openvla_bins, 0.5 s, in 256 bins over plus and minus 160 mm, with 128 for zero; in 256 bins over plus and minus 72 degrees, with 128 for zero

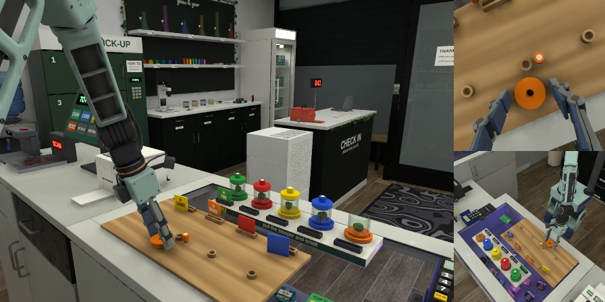R -162 202 750, 24 88 41, 63 18 -76, 67. Base. Camera 420, -1 -97 -25

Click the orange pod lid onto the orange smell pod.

128 128 128 128 128 128 75 128 128 128
